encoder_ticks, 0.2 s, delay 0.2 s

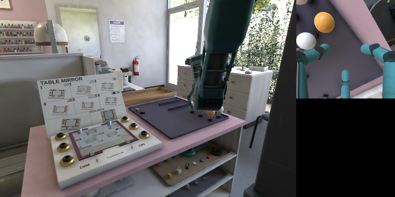R joints 38 19 99 -19 -83 -153, 414 -306 112, -1 0 -100, -36 93 1, 71, tips 0 -45 152, 38 22 152, -38 22 152. Torso joints 790. Base. Camera -177 359 427, 82 -48 -30, -51 -86 -2
2479,2264,3171,1827,1106,308,71,0,-45,152,38,22,152,-38,22,152,790,0,0,2048

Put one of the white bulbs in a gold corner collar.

2578,2369,3006,1881,1194,239,74,0,-45,152,40,22,152,-39,22,152,790,0,0,2048
